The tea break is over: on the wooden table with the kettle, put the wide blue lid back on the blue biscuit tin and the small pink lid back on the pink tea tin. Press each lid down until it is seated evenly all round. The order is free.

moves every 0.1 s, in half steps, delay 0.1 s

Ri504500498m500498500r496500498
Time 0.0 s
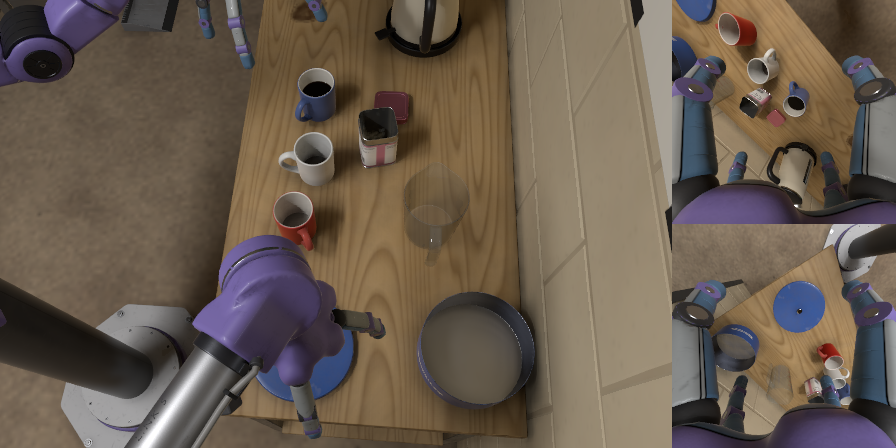C566 R482696293500600500479500598196t500390679i609500679m500609679r391500679 L459699440522594473403524507196t500610679i610500679m500390679r390500679

Ri510500495m500493502r490500495
Ri510500495m500486504r490500495
Ri510500495m500486504r490500495
Ri507500496m500486503r493500496
Rm500486503
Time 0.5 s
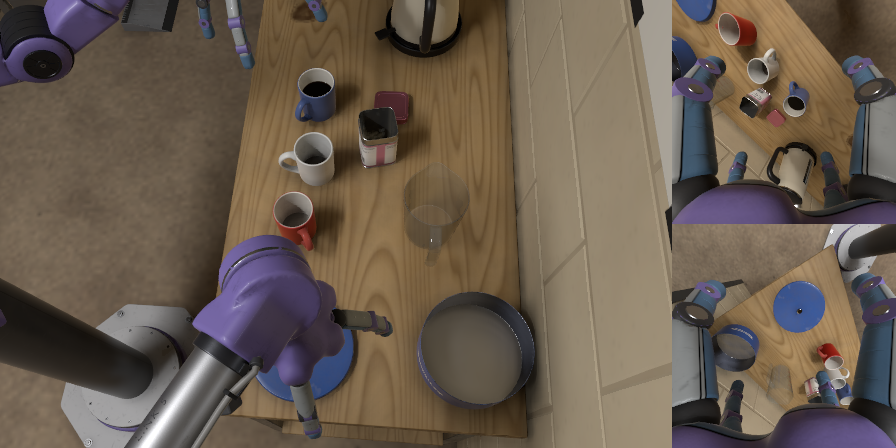C566 R482696293500600500479500598186t500390679i621500673m500596683r379500673 L459699440522594473403524507196t500610679i610500679m500390679r390500679

Ri502500499m500486502r498500499
Rm500486502
Rm500486501
Rm500486501
Rm500486500
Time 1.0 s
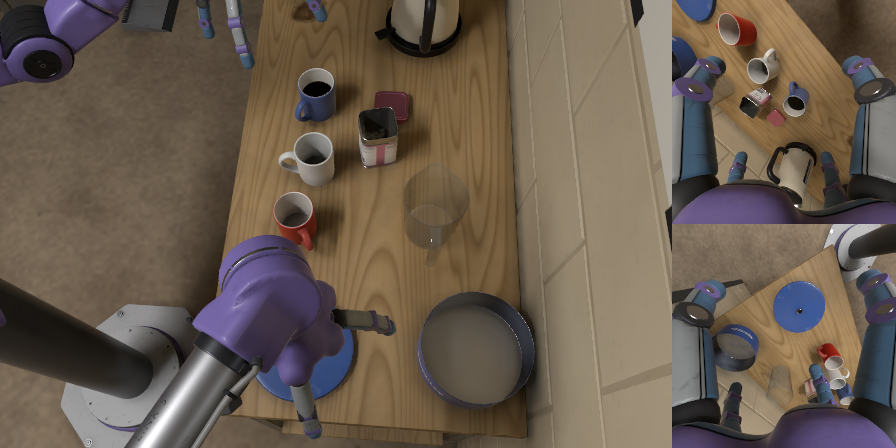C566 R482696293500600500479500598163t500390679i624500672m500573686r376500672 L459699440522594473403524507196t500610679i610500679m500390679r390500679

Rm500486500
Rm500486499
Rm500486499
Rm500486498
R503502504504498501500m500487498
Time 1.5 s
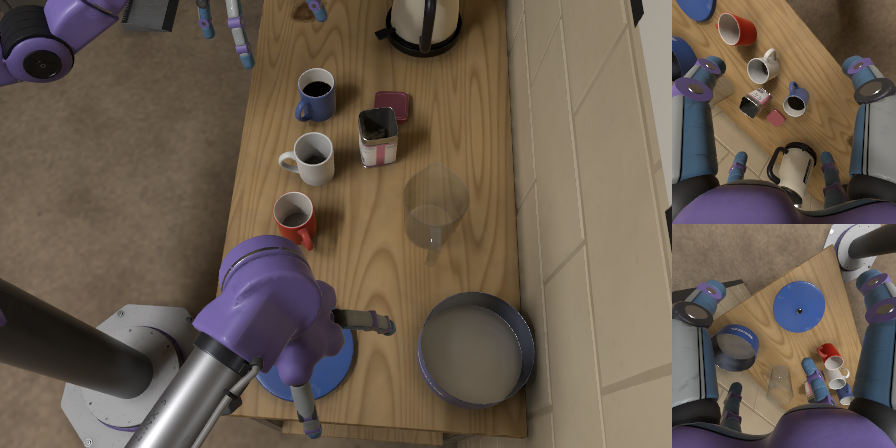C566 R482696293500600500479500598144t500390679i624500672m500554685r376500672 L459699440522594473403524507196t500610679i610500679m500390679r390500679

R509506509508496501500m500487497
R514512514512494500500m500487497
R519516521516492500500m500487496
R525520527520490501500m500487496
R530522532524488499500m500487495
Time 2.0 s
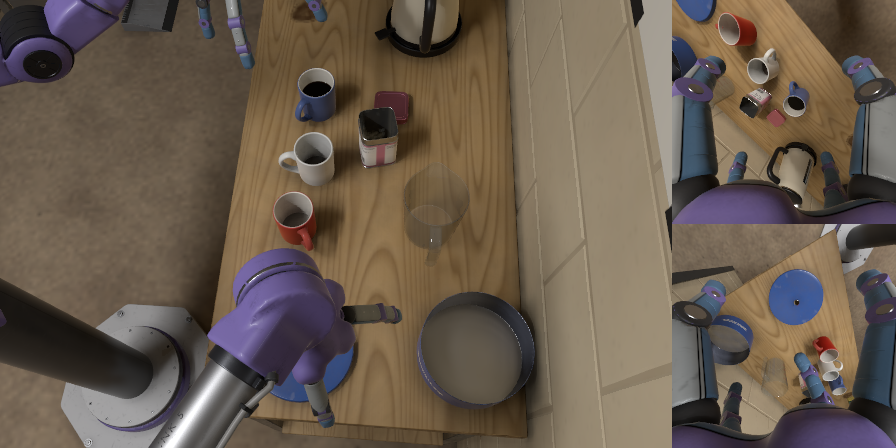C566 R486699298499599512473488596123t500390679i624500672m500533680r376500672 L459699440522594473403524507196t500610679i610500679m500390679r390500679

R535524537531488498500m500488495
R539526540533488496500m500488494
R541528544535488497500m500488494
R542528546535490495500m500489494
R545528544535492493500m500489493
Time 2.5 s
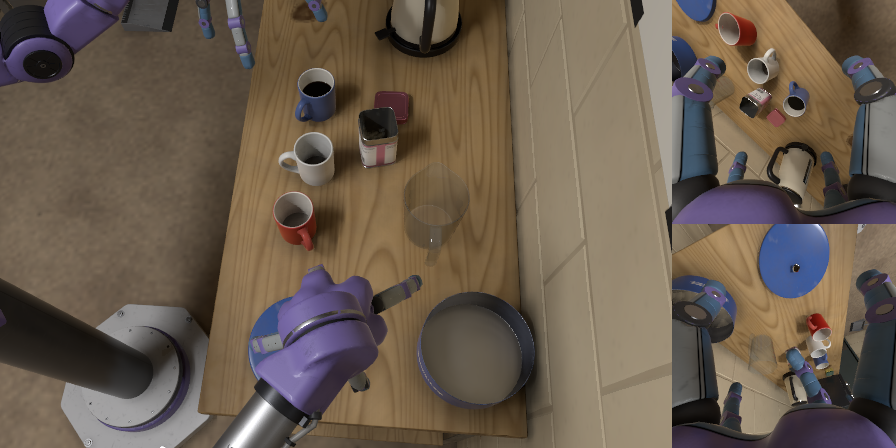C566 R496706310498591541462462584105t500390679i624500672m500515671r376500672 L459699440522594473403524507196t500610679i610500679m500390679r390500679

R545528544535494493500m500489493
R543528544535496493500m500489492
R541528540533498492500m500490492
R540526536531498492500m500490492
R538524531527500492500m500491491
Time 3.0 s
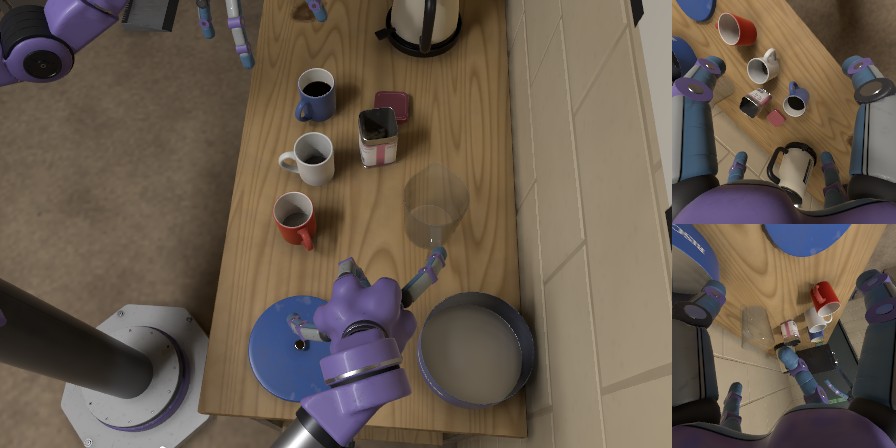C566 R506713321501575566455441567089t500390679i624500672m500499660r376500672 L459699440522594473403524507196t500610679i610500679m500390679r390500679

R535522529523502493500m500491491
R527520524519504492500m500491491
R522516517517504494500m500492491
R517512512513502496500m500492490
R511508508m500493490
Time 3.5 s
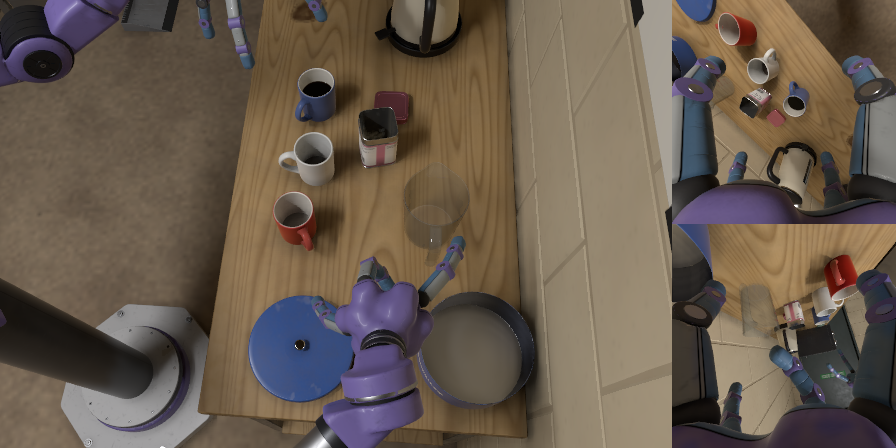C566 R513717327506562578453433557077t500390679i624500672m500486646r376500672 L459699440522594473403524507196t500610679i610500679m500390679r390500679

Rm500493490
Rm500493490
R500500500m500494490
Rm500494490
Rm500495490
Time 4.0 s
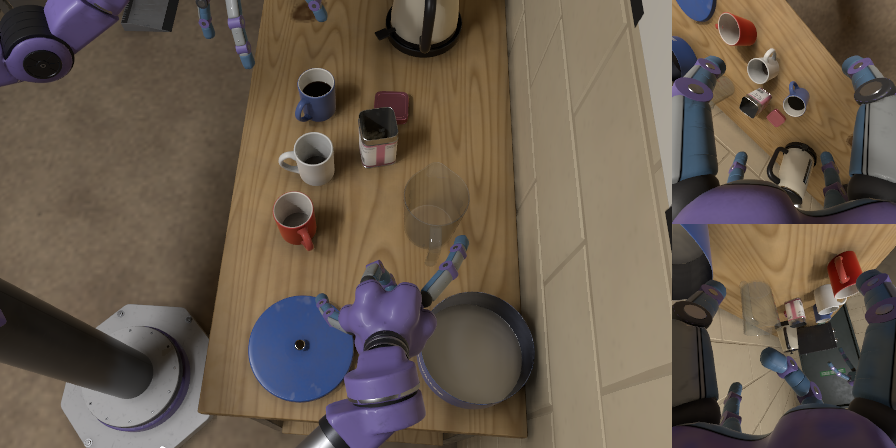C566 R514718327506562579453432557067t500390679i624500672m500477633r376500672 L459699440522594473403524507196t500610679i610500679m500390679r390500679

R501502508507500493500m500496491
R506508519515496482500m500498493
R508512527520494468500m500500495
R516516532526498459500m500500496
R520518531526504455500m500500496
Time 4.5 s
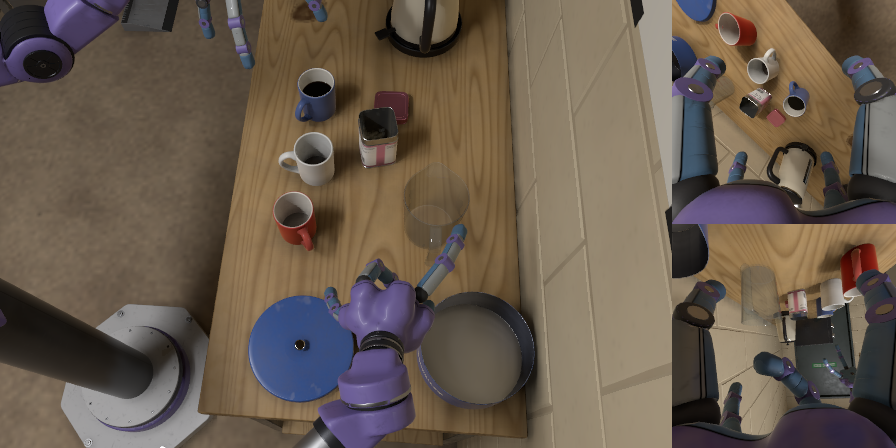C566 R516719333515548586437437546063t500390679i624500672m500473620r376500672 L459699440522594473403524507196t500610679i610500679m500390679r390500679

R525520525526512455500m500501496
R526520520522520455500m500501496
R522522515518526456500m500501496
R517522510514532457500m500501497
R513520506510538459500m500500498
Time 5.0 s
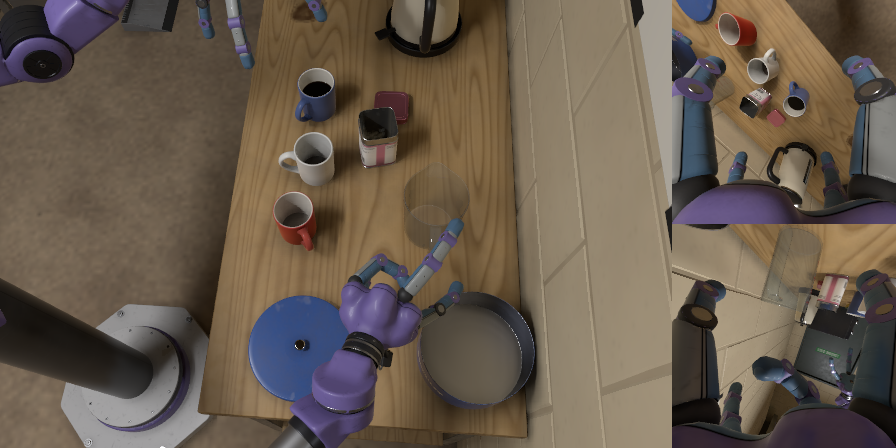C566 R522723338541522588424456547064t500390679i624500672m500474615r376500672 L459699440522594473403524507196t500610679i610500679m500390679r390500679

R505514505507542463500
R496506501504546466500
R490496499502548470500
R485490494499550476500
R481482491497550479500
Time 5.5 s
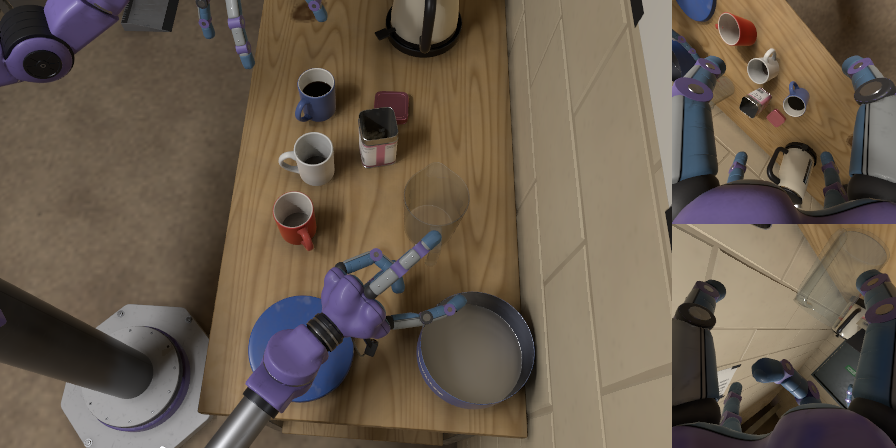C566 R524724337576501565436477574064t500390679i624500672m500474613r376500672 L459699440522594473403524507196t500610679i610500679m500390679r390500679

R477478489494548485500
R476474485493548491500
R471476478490550499500
R467478471487550504500
R462486467484548512500
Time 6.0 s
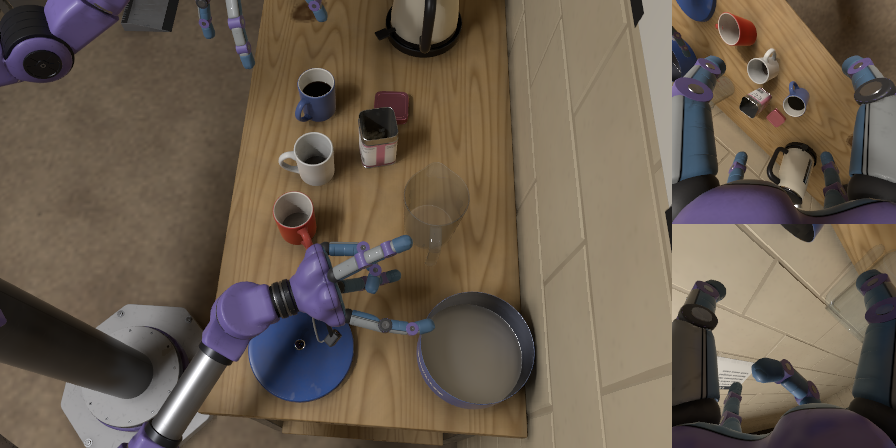C566 R518718331596497527473488596064t500390679i624500672m500474613r376500672 L459699440522594473403524507196t500610679i610500679m500390679r390500679

R458496464479546519500
R452508463474542527500
R450520465471536535500
R449532471468526540500
R449536477468518542500
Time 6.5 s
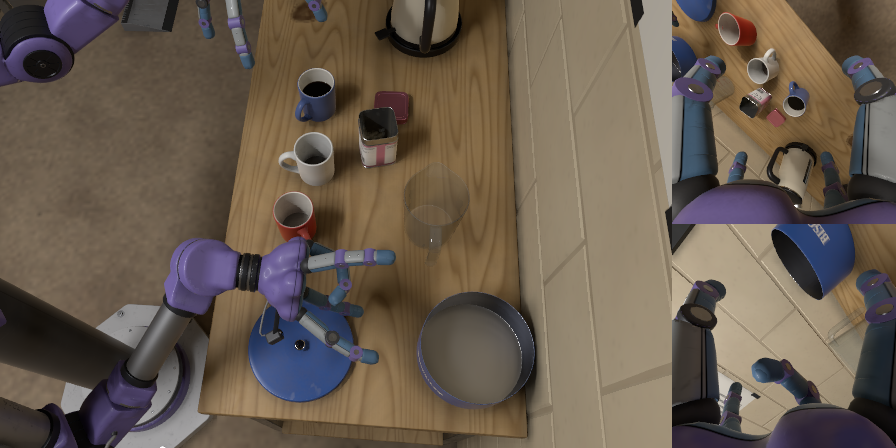C566 R506721321597521490508510599064t500390679i624500672m500474613r376500672 L459699440522594473403524507196t500610679i610500679m500390679r390500679

R448540481466512544500
R450544483466506544500
R453546486464500544500
R453544488464496544500
R455540490464494544500
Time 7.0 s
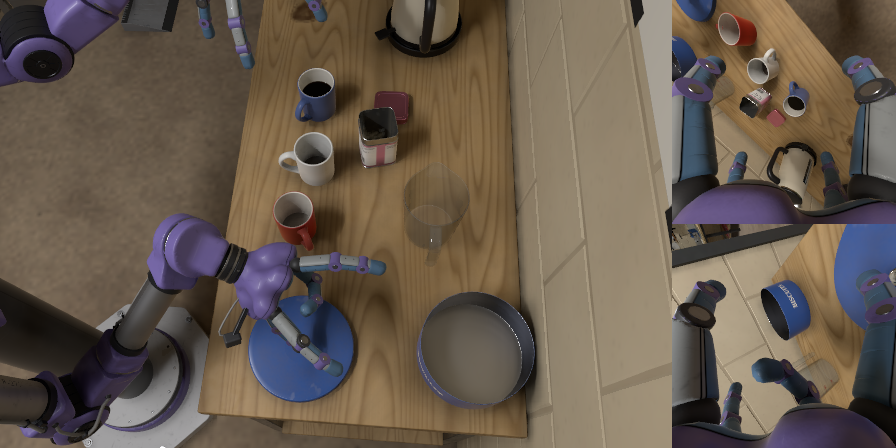C566 R490734315581552472500547588064t500390679i624500672m500474613r376500672 L459699440522594473403524507196t500610679i610500679m500390679r390500679

R457538490464490544500
R459536489466486544500
R459534489466484542500
R463528489467484538500
R467524490471484535500
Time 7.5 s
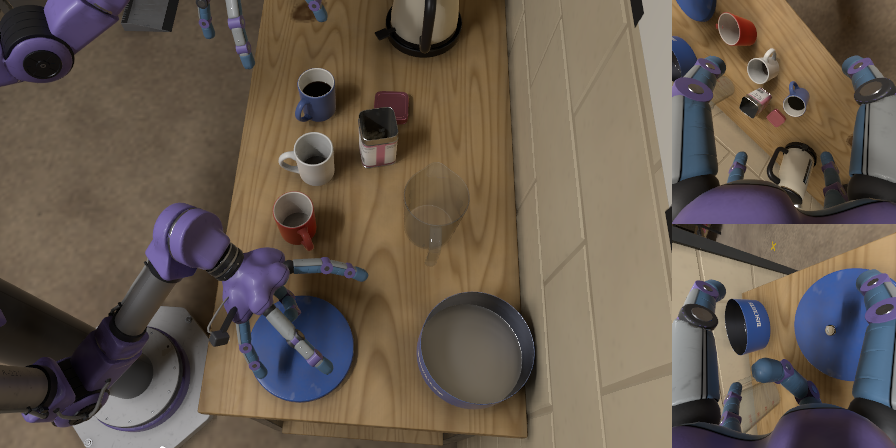C566 R480744311564567463471566569064t500390679i624500672m500474613r376500672 L459699440522594473403524507196t500610679i610500679m500390679r390500679

R475518491476486531500
R479514491478486525500
R485508494483490518500
R489506494490494513500
R494504497495496509500
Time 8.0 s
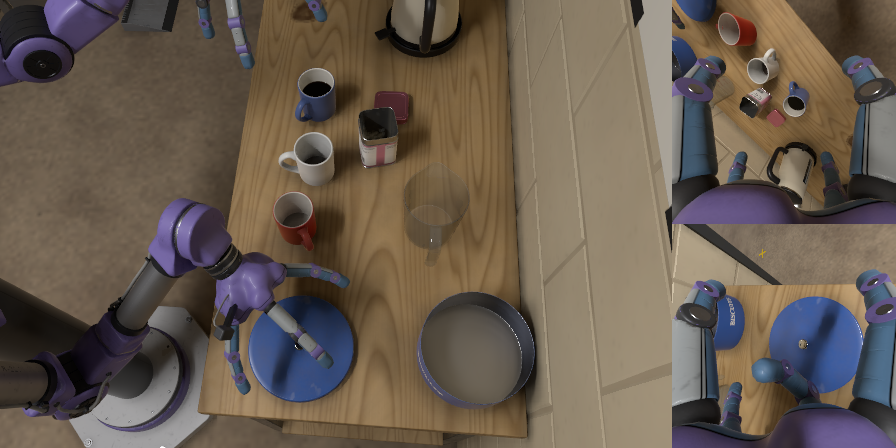C566 R474747309553572456448569551064t500390679i624500672m500474613r376500672 L459699440522594473403524507196t500610679i610500679m500390679r390500679

R496502499497498506500
R498500500498500502500
hold
hold
R500530500
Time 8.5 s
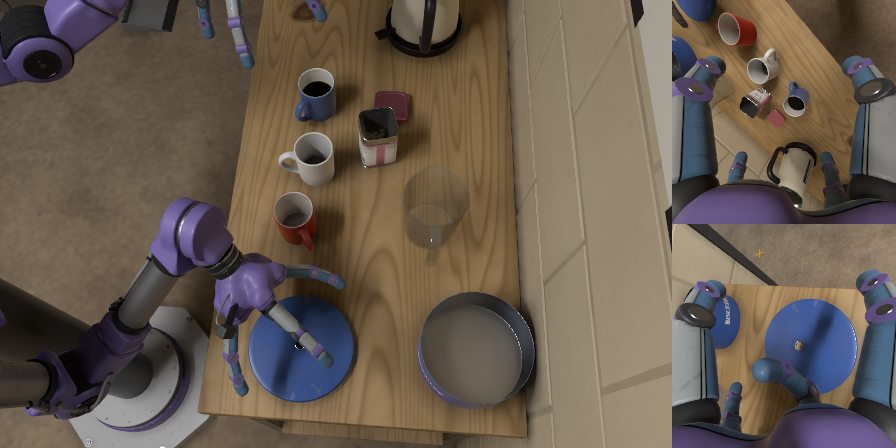C566 R473748308551573455445568548064t500390679i624500672m500474613r376500672 L459699440522594473403524507196t500610679i610500679m500390679r390500679

R500560498
R500574498
R500570498
R500556500
R500540500
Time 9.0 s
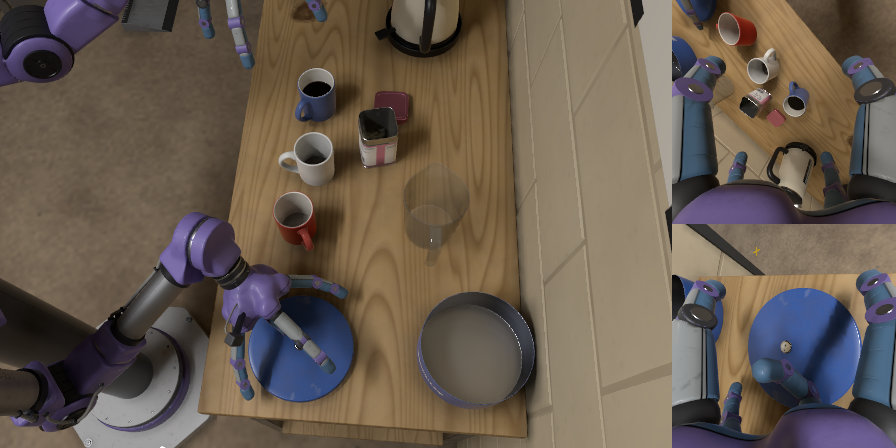C566 R473763308551573454445568548064t500390679i624500672m500474613r376500672 L459699440522594473403524507196t500610679i610500679m500390679r390500679

R500524500
R500512500
hold
hold
hold
Ri487500506r513500506
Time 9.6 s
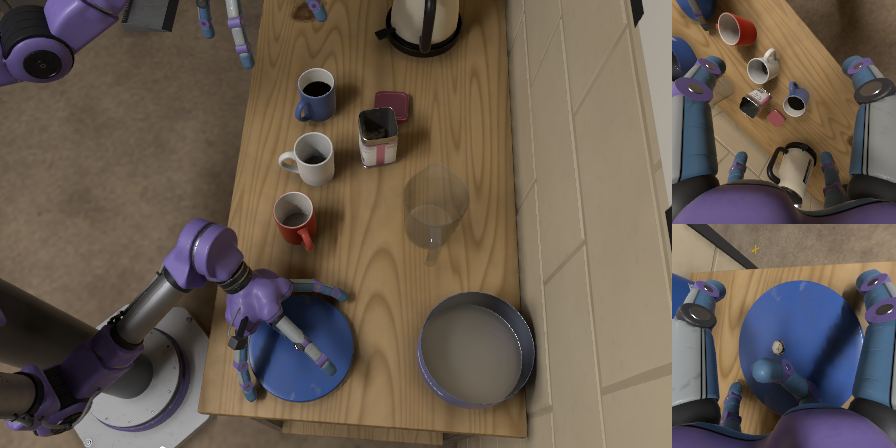C566 R473768308551573455445568548064t500390679i624500672m500474613r376500672 L459699440522594473403524507196t500610679i610500679m500390679r390500679

hold
Ri487500506r513500506
Ri489500504r511500504
hold
Ri494500502r507500502
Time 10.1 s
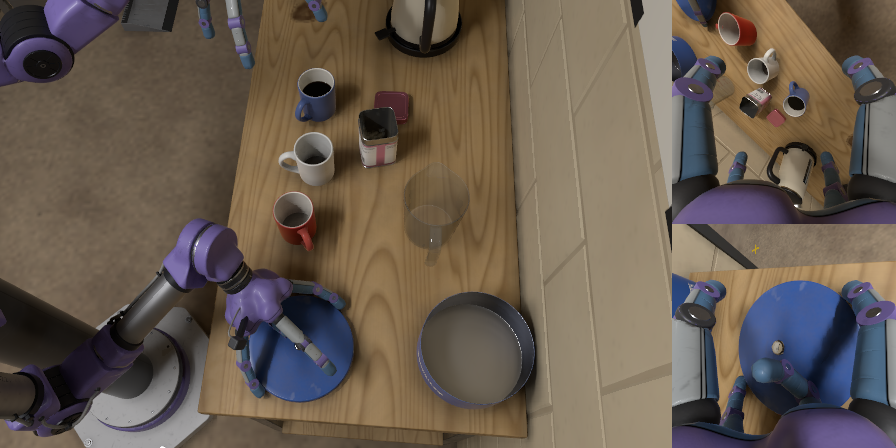C566 R473768308551573455445568548064t500390679i608500679m500474613r391500679 L459699440522594473403524507196t500610679i610500679m500390679r390500679

Ri492500502r509500503
Rr510500503
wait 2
R502474498
R508446499
R526426499500498500500
R544420500
R565424499500498500500
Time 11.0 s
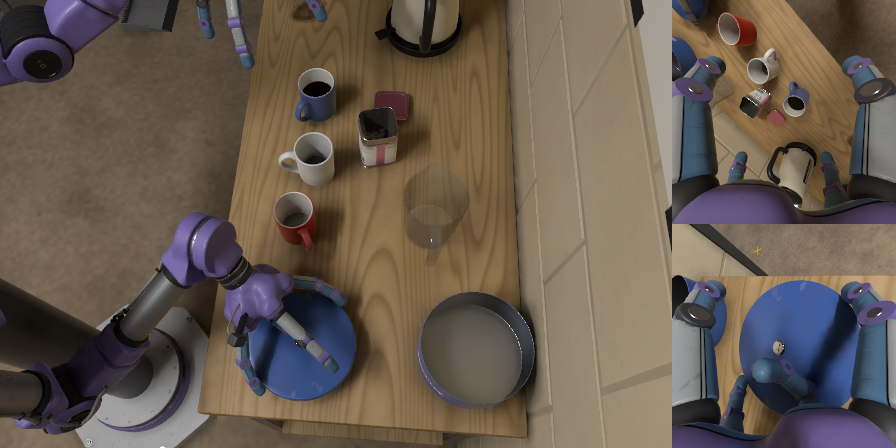C566 R475759308552573455445568548064t500390679i608500678m500474613r392500679 L459699440522594473403524507196t500610679i610500679m500390679r390500679

R579434496500498500500
R589448496500498500500
R595458497500496500500
R599468497500496500500
R600476495500496500500
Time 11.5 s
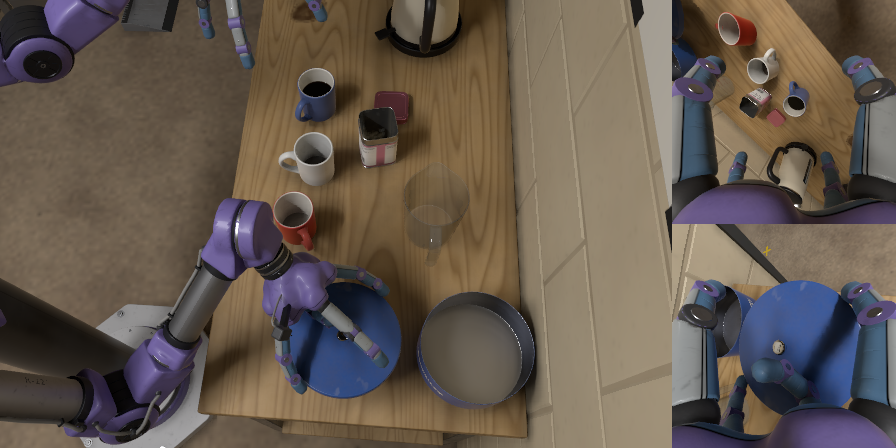C566 R499742307552573456443568546064t500390679i608500678m500474613r392500679 L459699440522594473403524507196t500610679i610500679m500390679r390500679

R601484497500496498500
R601490497500494498500
R599496497500494498500
R593500498503494496500
R579504498
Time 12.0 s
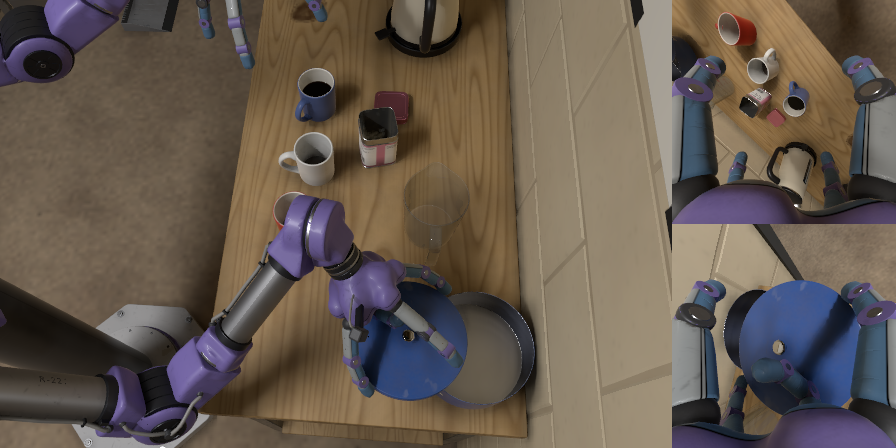C566 R524739306552574458441568545064t500390679i608500678m500474613r392500679 L459699440522594473403524507196t500610679i610500679m500390679r390500679

R563508498501496496500
R546512500
R532512502500496498500
R516510502
R506506501
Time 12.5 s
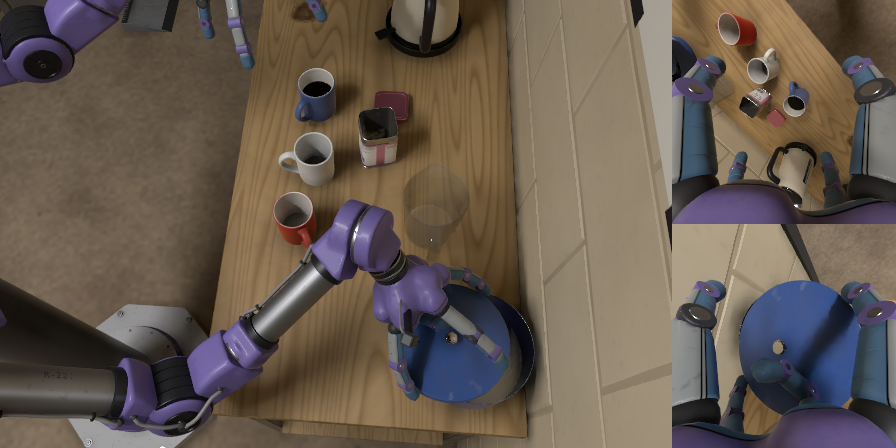C566 R540741306554574459441567544064t500390679i608500678m500474613r392500679 L459699440522594473403524507196t500610679i610500679m500390679r390500679

R502504500
hold
hold
hold
R516500500
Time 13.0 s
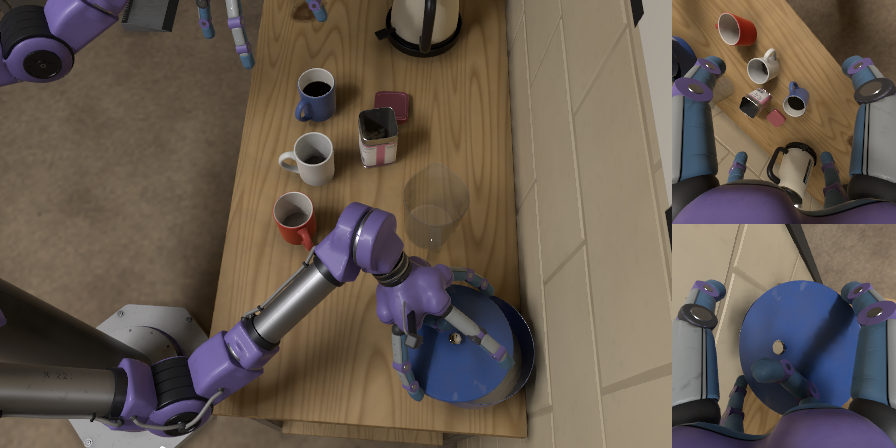C566 R541742306555573460441568543064t500390679i608500678m500474613r392500679 L459699440522594473403524507196t500610679i610500679m500390679r390500679

R534502499
R542504500
R540506499
R532506500
R522508499
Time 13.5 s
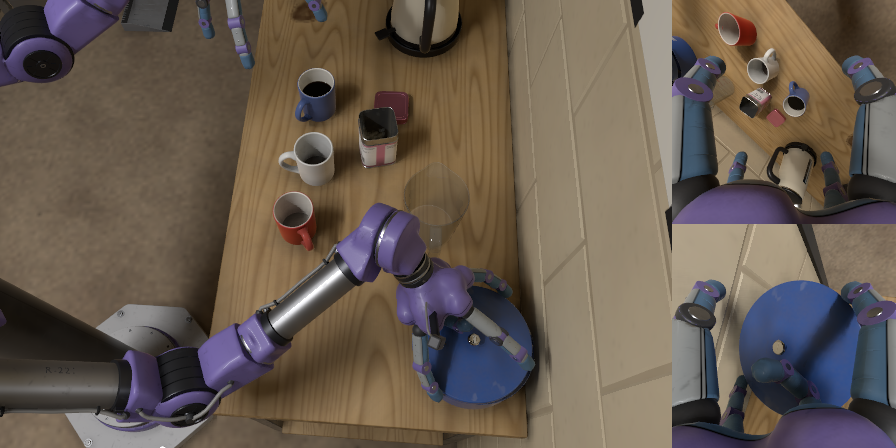C566 R550743306554574460441568544064t500390679i608500678m500474613r392500679 L459699440522594473403524507196t500610679i610500679m500390679r390500679

R512508500
R506506501
R500508500
R500510500
R500510500
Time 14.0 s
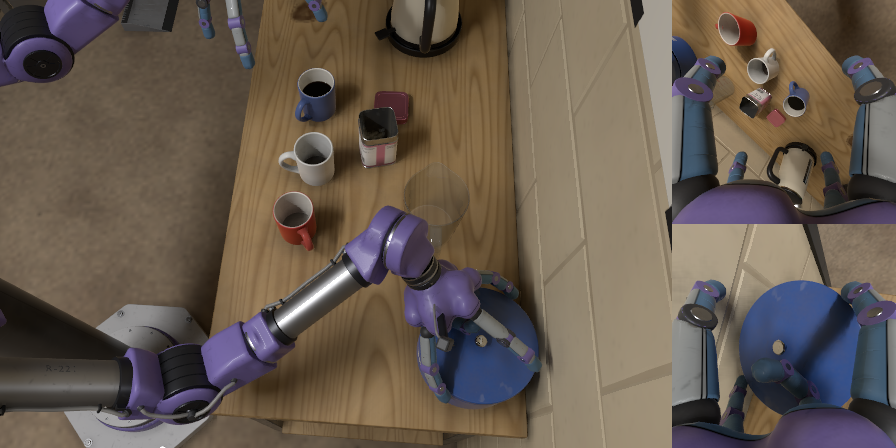C566 R552745305555574460441568543064t500390679i608500678m500474613r392500679 L459699440522594473403524507196t500610679i610500679m500390679r390500679

R500510500
R498510500
R500512500
R500512500
R500510500
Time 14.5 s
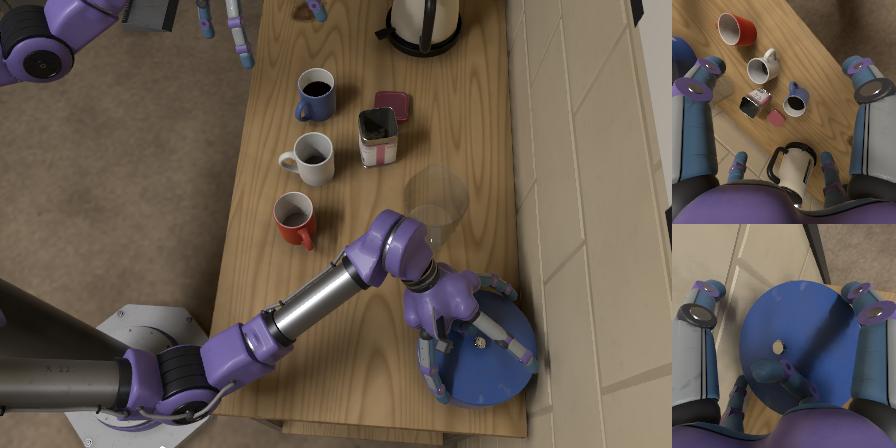C566 R552748305555573460441568543064t500390679i608500678m500474613r392500679 L459699440522594473403524507196t500610679i610500679m500390679r390500679

hold
R500502502
hold
hold
R500508500
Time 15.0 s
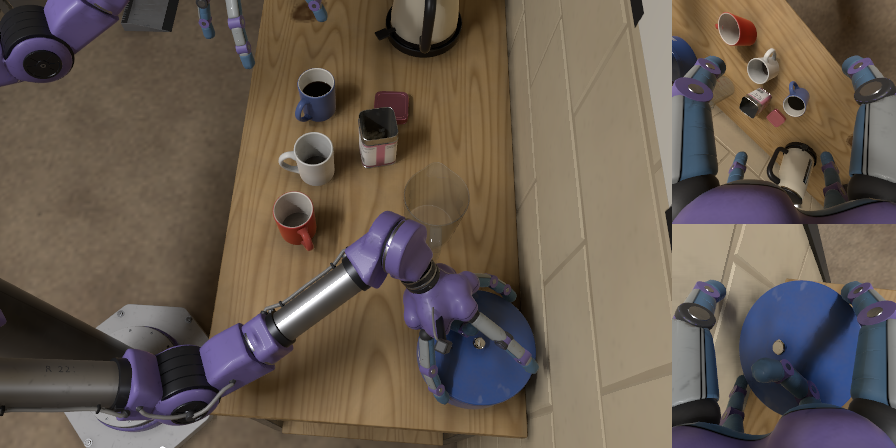C566 R552749306555573460441568543064t500390679i608500678m500474613r392500679 L459699440522594473403524507196t500610679i610500679m500390679r390500679

R500516500
R498522500
R500526500
R500530498m500501501
R502536498m500503503
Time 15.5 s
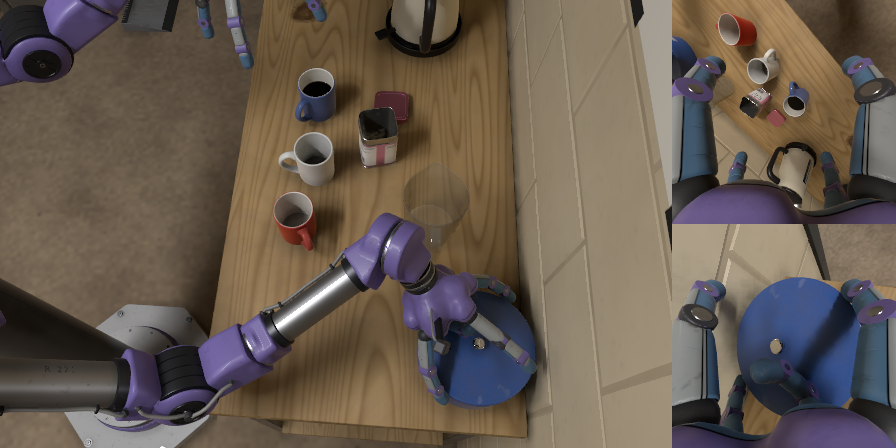C566 R552752306555574460441568544062t500390679i609498678m500472610r393498679 L458699440522594473403524507196t500610679i610500679m500390679r390500679

R503534496m499504506
R503532496m499504506
Rm498504507
hold
Ri510500495m498503508r490500496
Rr487500494
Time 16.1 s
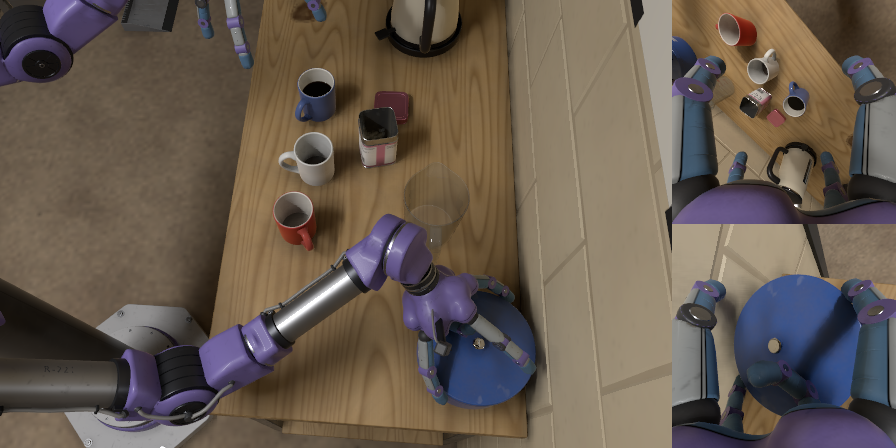C566 R552752306554575461439566544062t500390679i609498678m500471607r393498679 L458699440522594473403524507196t500610679i610500679m500390679r390500679

Ri511500495r487501495
R505528495i507500496m498504507r490500496
Ri502500499m498504506r498500499
Ri499500501m498504505r502500501
Rm498504505
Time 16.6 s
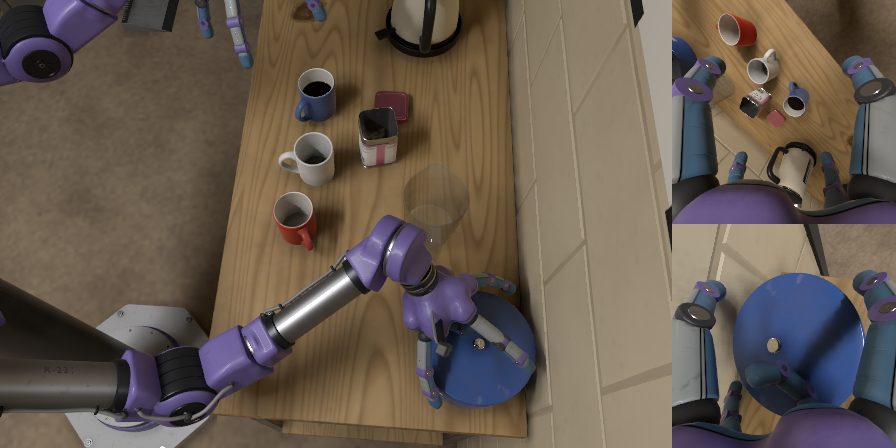C566 R551753306553576462439565544060t500390679i620498673m500470604r381498674 L458699440522594473403524507196t500610679i610500679m500390679r390500679

Ri498500501m499504505r502500501
Rm499504505
R505526495m499504506
Rm499503508
Rm499503509
Rm499502511
R505520495 L501500504
R505492495 L494494527501496504500
R504456497m500504506 L485486552503492506500
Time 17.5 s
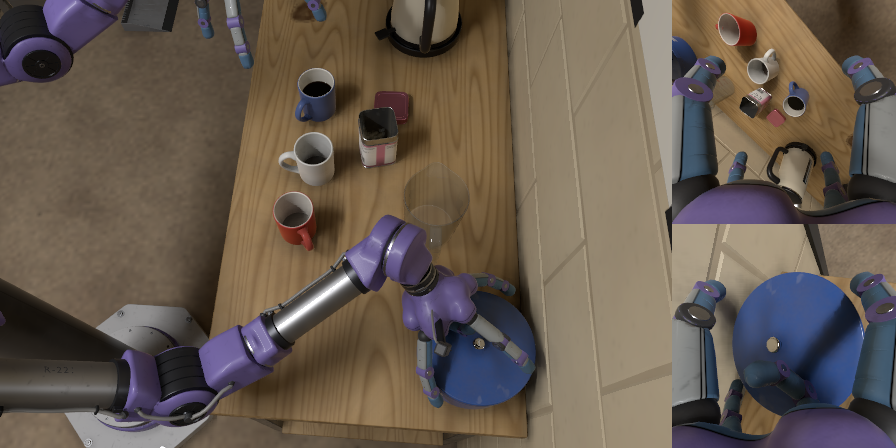C566 R551753306553576462439566544059t500390679i618498673m500469608r381498674 L458699441521594473403524507196t500610679i610500679m500390679r390500679

R496416514495500495500m500505503 L474478573503490506500
R485396536498496498500i500501500m501504502r500501500 L469474579501488508500
R475410565500488500500i500502501m500502502 L473476569501490506500
R466430588500480502500m500500501r500502500 L479480550501492504500
R458448603501476504500i500501501 L486488526
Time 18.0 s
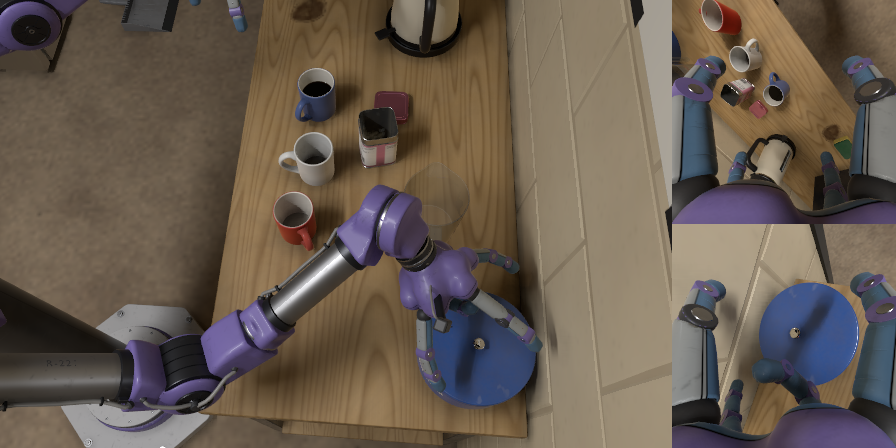C566 R549734313556574463438567541065t500390679i619499673m500475614r381499674 L452694457517595476402518499196t500610679i610500679m500390679r390500679

R457462609501476504500
R457472611501476504500
R457480613501476504500 L502500500
R456486615501476504500
R456490615501476504500 L500500500
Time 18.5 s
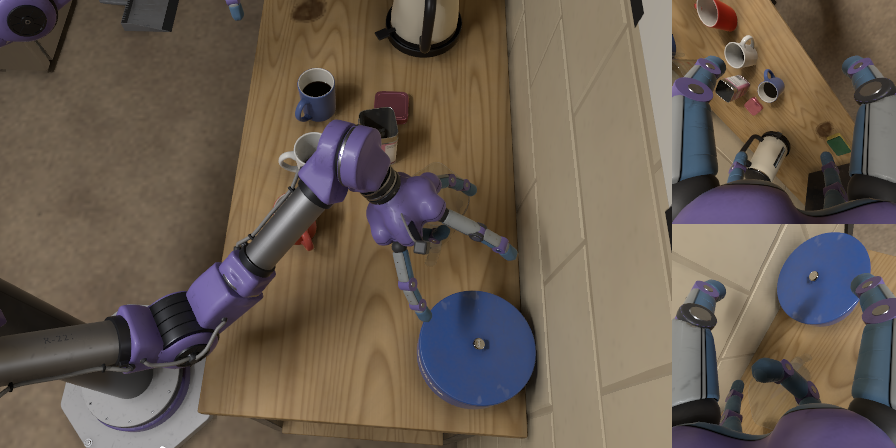C566 R537723346561577479428564525065t500390679i619500674m500474614r381500674 L450692461517596477401517497196t500610679i610500679m500390679r390500679

R454494615501476504500
R454498615501474504500
R456502615501474504500
R456506615501476504500
R456508615501476504500
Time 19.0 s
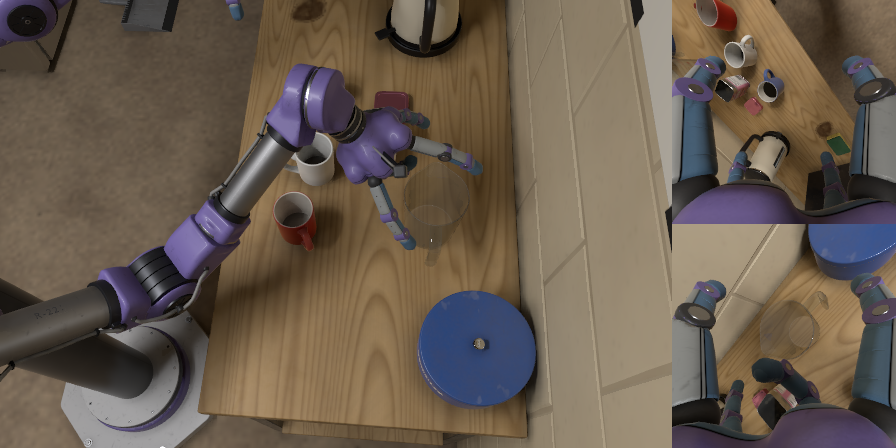C566 R525723377561579493421561508064t500390679i619500674m500474614r381500674 L450692461517596477401517497196t500610679i610500679m500390679r390500679

R457512611501474504500
R458516603501476504500
R463516594501478504500
R470518577502482502500
R476520561502484502500
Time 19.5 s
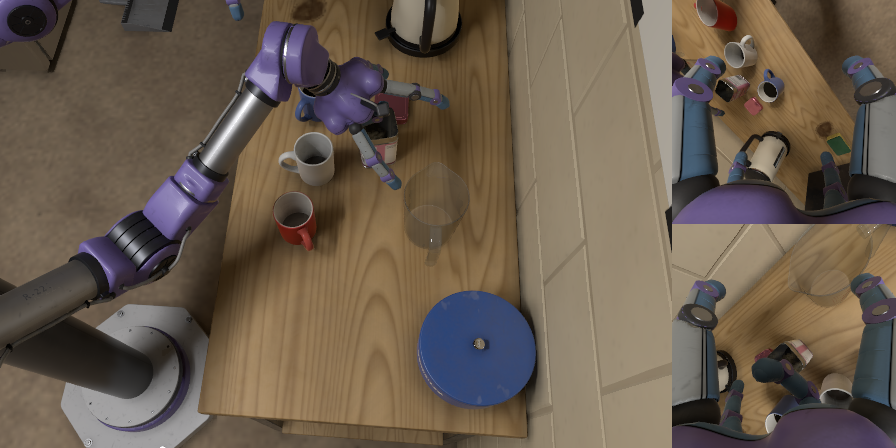C566 R514726406558582506419558491065t500390679i619500674m500474614r381500674 L450692461517596477401517497196t500610679i610500679m500390679r390500679

R484520544
R490518529502494500500
R494514513
R497510506
hold
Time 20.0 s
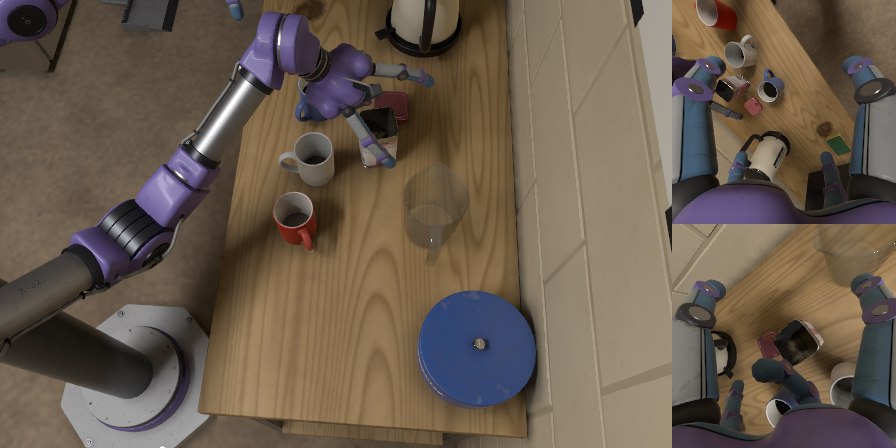C566 R511731414557582510419557486065t500390679i619500674m500474614r381500674 L450692461517596477401517497196t500610679i610500679m500390679r390500679

R500502500
hold
hold
hold
Rt500499499i491500503r509500503
